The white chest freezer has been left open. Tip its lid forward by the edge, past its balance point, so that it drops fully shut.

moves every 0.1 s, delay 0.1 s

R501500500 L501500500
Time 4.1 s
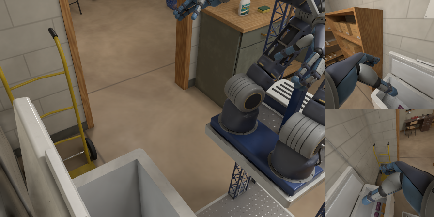C541 R518596472432551447453525584081t513490603i518589604m503590605r489590602e632604498 L569590389427568493492501600081t513510603i518411604m503411605r489410602e659604456

Rt506503501i500503499m500501500
Rt531522501i501508497m500508499r500503499
R500499501t548548489i503521488m500521494r499511496 L500499501
Rt542569472i504526481m500528489r497523487
Rt509574461i504522481m500525486r496526483
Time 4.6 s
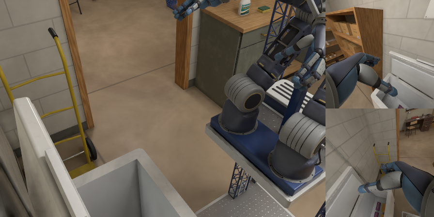C541 R518596472432551447453525584076t543510604i519598600m503599604r489594601e632604497 L569590389427568493492501600081t513510603i518411604m503411605r489410602e659604456

Rt488552469i502512488m500518487
Ri501505495m501508493r498509492
Rt490508496i500500499m501502498
Ri499485509m500490507r500497502
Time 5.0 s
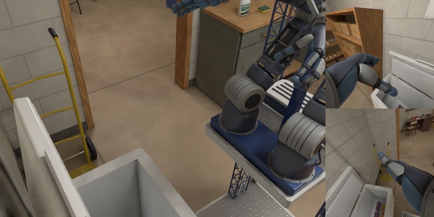C541 R518596472432551447453525584027t554582565i522617585m503627588r485620584e632604498 L569590389427568493492501600081t513510603i518411604m503411605r489410602e659604456

Rt500499502i498465510m500470512r502480511
Rt503497503i498457502m500454507r503460511
Rt504496502i498468494m500458497r503457503
Rr502469496
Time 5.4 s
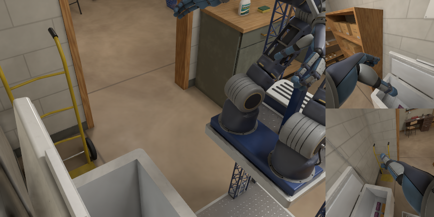C541 R518596472432551447453525584000t552583566i520583595m504596601r487599595e632604498 L569590389427568493492501600081t513510603i518411604m503411605r489410602e659604456

Ri500495497
Rm500497498r500494497
Rr500497498
R495503497501498501500
